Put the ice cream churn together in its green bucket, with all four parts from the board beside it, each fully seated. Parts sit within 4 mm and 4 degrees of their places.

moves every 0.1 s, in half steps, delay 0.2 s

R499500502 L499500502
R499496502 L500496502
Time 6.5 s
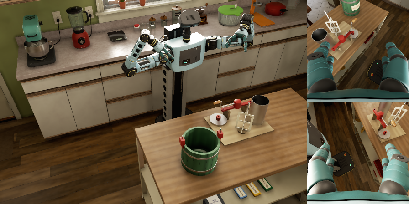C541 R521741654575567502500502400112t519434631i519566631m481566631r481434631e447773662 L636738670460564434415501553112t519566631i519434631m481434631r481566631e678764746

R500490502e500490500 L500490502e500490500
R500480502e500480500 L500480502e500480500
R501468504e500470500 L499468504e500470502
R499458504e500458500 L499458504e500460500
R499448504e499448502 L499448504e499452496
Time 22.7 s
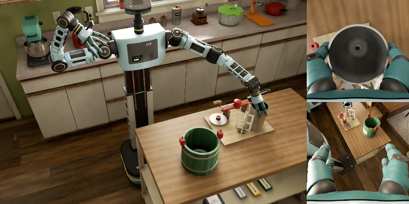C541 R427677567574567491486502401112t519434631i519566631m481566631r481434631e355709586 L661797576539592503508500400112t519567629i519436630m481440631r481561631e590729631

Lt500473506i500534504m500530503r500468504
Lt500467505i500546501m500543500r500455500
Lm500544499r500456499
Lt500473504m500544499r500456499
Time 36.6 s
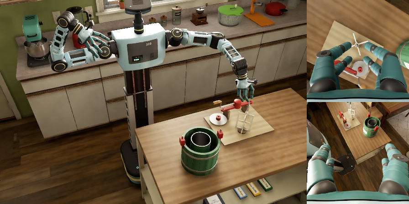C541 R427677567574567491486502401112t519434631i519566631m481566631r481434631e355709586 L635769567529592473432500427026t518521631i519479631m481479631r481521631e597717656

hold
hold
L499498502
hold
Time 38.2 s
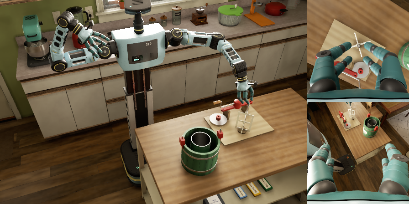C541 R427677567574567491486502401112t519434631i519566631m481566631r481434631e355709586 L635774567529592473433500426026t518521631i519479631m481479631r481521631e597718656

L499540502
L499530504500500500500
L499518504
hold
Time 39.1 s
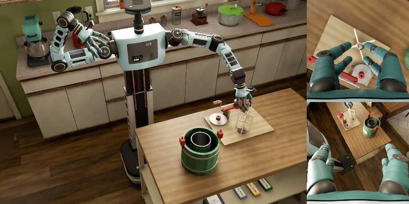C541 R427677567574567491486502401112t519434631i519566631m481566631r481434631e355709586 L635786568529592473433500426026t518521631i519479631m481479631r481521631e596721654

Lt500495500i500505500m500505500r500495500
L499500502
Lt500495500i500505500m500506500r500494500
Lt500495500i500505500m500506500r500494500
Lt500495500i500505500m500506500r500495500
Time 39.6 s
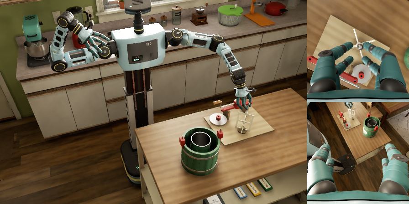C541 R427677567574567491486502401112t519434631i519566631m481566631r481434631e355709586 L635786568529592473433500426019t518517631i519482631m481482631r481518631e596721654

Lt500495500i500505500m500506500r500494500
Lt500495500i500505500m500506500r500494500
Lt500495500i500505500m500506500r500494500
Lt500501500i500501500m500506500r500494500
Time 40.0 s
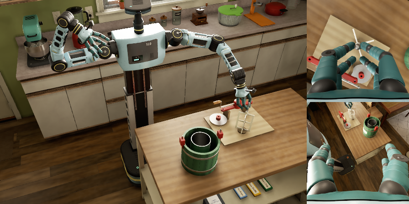C541 R427677567574567491486502401112t519434631i519566631m481566631r481434631e355709586 L635786568529592473433500426008t518511631i519488631m481489631r481511631e596721654

Lt500496498i500507497m500505497r500495497
Lt500490495i500516492m500513493r500487493
Lt500484492i500523487m500520487r500479487
Lt500484492i500523487m500521487r500479487
hold
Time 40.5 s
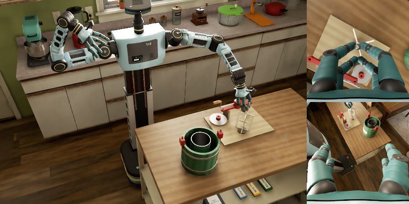C541 R427677567574567491486502401112t519434631i519566631m481566631r481434631e355709586 L635786568529592473433500426005t518510631i519490631m481494631r481506631e596721654

Li500523488
L499490502
L499476502
L498456500500502500500
L496434501500504500500
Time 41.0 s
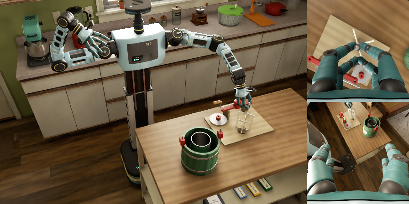C541 R427677567574567491486502401112t519434631i519566631m481566631r481434631e355709586 L635786568529592473433500426003t518509630i519490631m481495630r481505630e596721654

L488410494500508500500
L476390485500514500500
L461382472500518500500
L446382461500522500500
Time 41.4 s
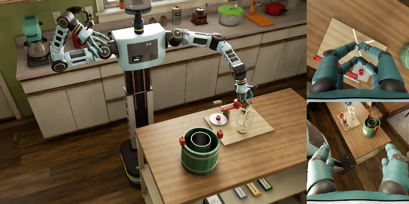C541 R427677567574567491486502401112t519434631i519566631m481566631r481434631e355709586 L635776567529592473431500427003t518509630i519490631m481495630r481505630e597718656

L434388454502526500500
L426392447502528500500
L421398442500530500500
L418404439500532500500
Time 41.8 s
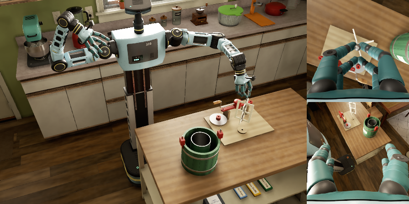C541 R427677567574567491486502401112t519434631i519566631m481566631r481434631e355709586 L627756561525592470423500436003t518509630i519490631m481495630r481505630e597716652

L414412438500534500500
L411416434500534498500
L407422433500534498500
L404428430500536500500
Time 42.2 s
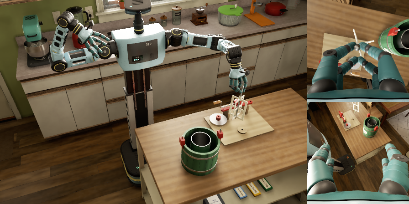C541 R427677567574567491486502401112t519434631i519566631m481566631r481434631e355709586 L613740551519592466412500452003t518509630i519490631m481495630r481505630e596715641

L401434428500536500500
L401438426500534500500
L398444425498532499500
L396452423498532499500
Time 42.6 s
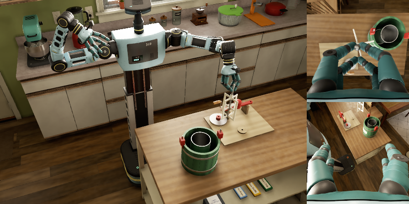C541 R427677567574567491486502401112t519434631i519566631m481566631r481434631e355709586 L597727538512592463404501471003t518509630i519490631m481495630r481505630e592712627

L394464424498530499500
L392476422498528500500
L396498425498526500500
L406524431498524500500
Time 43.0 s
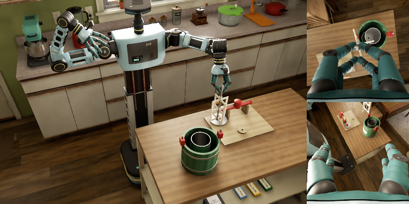C541 R427677567574567491486502401112t519434631i519566631m481566631r481434631e355709586 L579719524505592462401502490003t518509630i519490631m481495630r481505630e584706612

L428546447498518499500
L454558468498514500500
L478558485
L493548497498506500500
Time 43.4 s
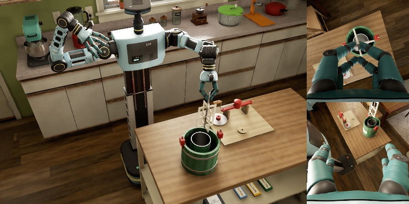C541 R427677567574567491486502401112t519434631i519566631m481566631r481434631e355709586 L562722512500592461400502504003t518509630i519490631m481495630r481505630e574705601

L500536502
L501528504
L501520504
hold
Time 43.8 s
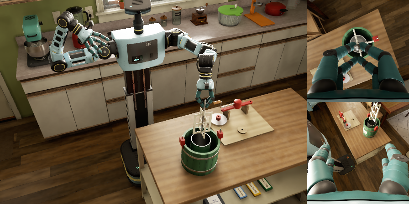C541 R427677567574567491486502401112t519434631i519566631m481566631r481434631e355709586 L559731509498592461400502508003t518509630i519490631m481495630r481505630e573709601

L501504504
hold
hold
hold
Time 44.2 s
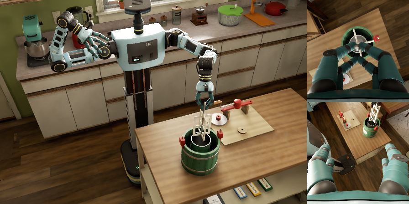C541 R427677567574567491486502401112t519434631i519566631m481566631r481434631e355709586 L559733509498592461400502509003t518509630i519490631m481495630r481505630e574710601

hold
hold
L503498503
hold
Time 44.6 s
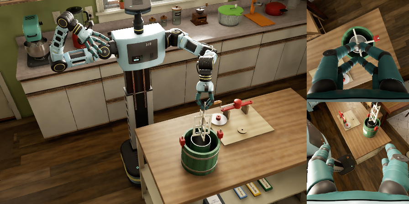C541 R427677567574567491486502401112t519434631i519566631m481566631r481434631e355709586 L559733509498592461400502509003t518509630i519490631m481495630r481505630e574711601

hold
L501498506
hold
hold
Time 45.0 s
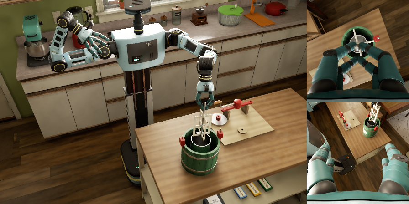C541 R427677567574567491486502401112t519434631i519566631m481566631r481434631e355709586 L559734509498592461400502509003t518509630i519490631m481495630r481505630e574711601

L501498504i500524487
L501504504
L500512502500498500500
L502522501
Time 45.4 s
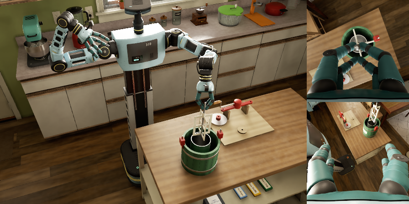C541 R427677567574567491486502401112t519434631i519566631m481566631r481434631e355709586 L559734510498592461400502509003t518509630i519490631m481495630r481505630e574711602

L502526501
L503530503498498500500
L503532503
L503530503
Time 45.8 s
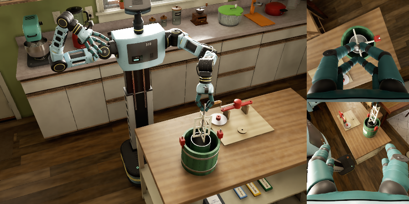C541 R427677567574567491486502401112t519434631i519566631m481566631r481434631e355709586 L559737509499592461400502508003t518509630i519490631m481495630r481505630e574712602

L501528504500500500500
L501524504
hold
hold
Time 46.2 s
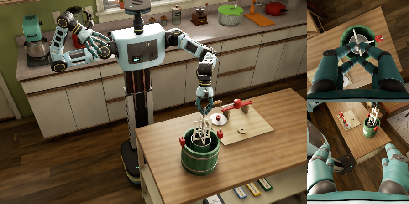C541 R427677567574567491486502401112t519434631i519566631m481566631r481434631e355709586 L560742509499592460400502507003t518509630i519490631m481495630r481505630e575715603

hold
hold
L501512504
L501528504
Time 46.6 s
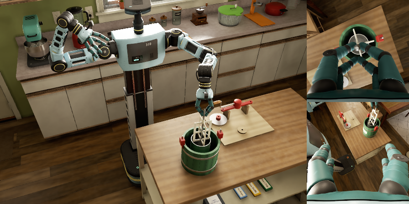C541 R427677567574567491486502401112t519434631i519566631m481566631r481434631e355709586 L559744509499592461400502507003t518509630i519490631m481495630r481505630e575716603

L501552504
L501570504
L499582504
L499590504
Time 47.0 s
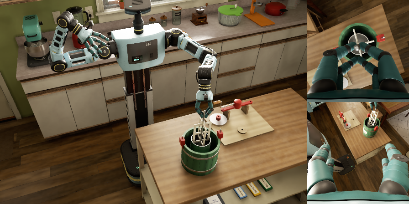C541 R427677567574567491486502401112t519434631i519566631m481566631r481434631e355709586 L559749509499592461400502507003t518509630i519490631m481495630r481505630e575718604

L499594504
L499594504
L499586504
L499576504
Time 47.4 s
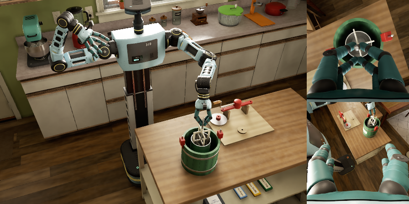C541 R427677567574567491486502401112t519434631i519566631m481566631r481434631e355709586 L559764509499592461400502507003t518509630i519490631m481495630r481505630e575724605

L499558504
L499544504
L499534504
L501528504
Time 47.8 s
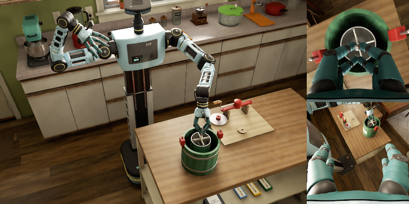C541 R427677567574567491486502401112t519434631i519566631m481566631r481434631e355709586 L559778509499592461400502507003t518509630i519490631m481495630r481505630e574729606

L501518504
hold
hold
hold
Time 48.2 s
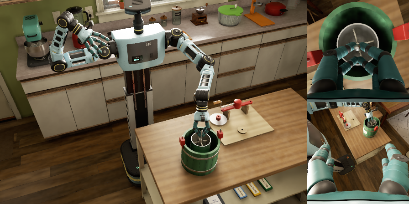C541 R427677567574567491486502401112t519434631i519566631m481566631r481434631e355709586 L559784509499592461400502507003t518509630i519490631m481495630r481505630e574731607

Lt500489496i500519491m500516492r500484492
L502498501t500496499i500507498m500505498r500495498
L502496501t500501500i500499500m500499500r500501500
Lt500503500i500497500m500497500r500503500
L501496504t500505499i500495499m500495499r500505499
L501492504t500518499i500483499m500482500r500518500
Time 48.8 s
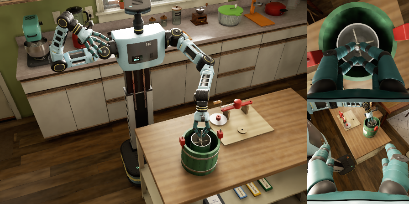C541 R427677567574567491486502401112t519434631i519566631m481566631r481434631e355709586 L559783509499592461400502507005t518510631i519489631m481494630r481506631e574731607

L501480504t500526500i500475500m500472501r500528501
L501464504t500521501i500479500m500475501r500525501
L501438504
L507420511t500503500e510478500
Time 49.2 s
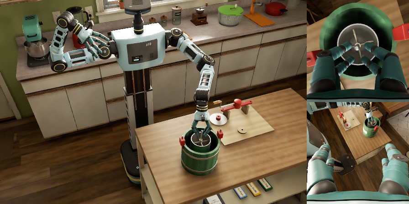C541 R427677567574567491486502401112t519434631i519566631m481566631r481434631e355709586 L559782509499592461400502507034t518526631i519476631m481479631r481521631e574731607

L529426538502496500500i500498500
L553446570502494500500
L573472594502492500500m500499500
L582490606502490501500
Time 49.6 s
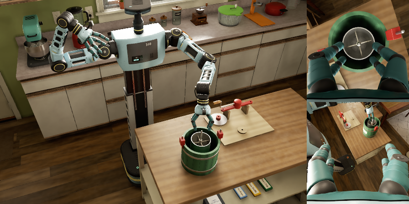C541 R427677567574567491486502401112t519434631i519566631m481566631r481434631e355709586 L560771511499592461400502506057t518537631i519463631m481464631r481536631e577728608

L585502610502488501500
L584510608504488501500
L584516608504486501500
L584518606504486501500
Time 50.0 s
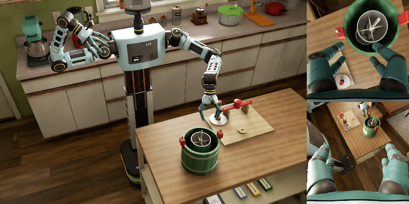C541 R427677567574567491486502401112t519434631i519566631m481566631r481434631e355709586 L573767527501592461400502501058t518537631i519463631m481463631r481536631e588727623

L582522606504486501500
L583524608504484501500
L583524608504484501500
L582526606503484503500
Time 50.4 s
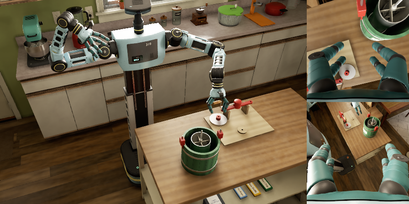C541 R427677567574567491486502401112t519434631i519566631m481566631r481434631e355709586 L588770545504593462400502493058t518537631i519463631m481463631r481536631e595724642

L582526604502484501500
L580528605504484501500
L579530603504486501500
L579532603504486501500
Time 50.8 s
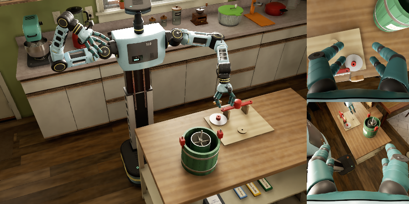C541 R427677567574567491486502401112t519434631i519566631m481566631r481434631e355709586 L602775563507593464401501483058t518537631i519463631m481463631r481536631e597717659

L579534603502486501500
L579536603502486500500
L579540601502488500500
L576542599502488500500
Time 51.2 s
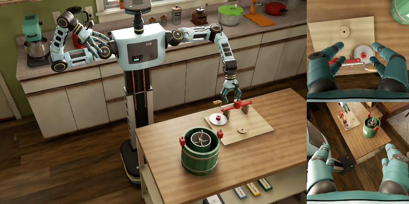C541 R427677567574567491486502401112t519434631i519566631m481566631r481434631e355709586 L616781580509594467403500475058t518537631i519463631m481463631r481536631e595709671

L570546590502490500500
L562546580502492500500
L545544559502494500500
L528538541
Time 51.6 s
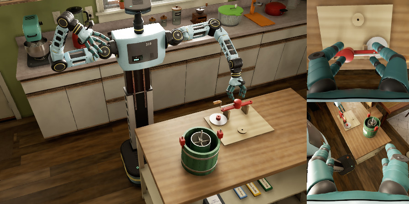C541 R427677567574567491486502401112t519434631i519566631m481566631r481434631e355709586 L629788597511594468405500468058t518537631i519463631m481463631r481536631e593703677

L513524522
hold
L499502502500498500500
hold
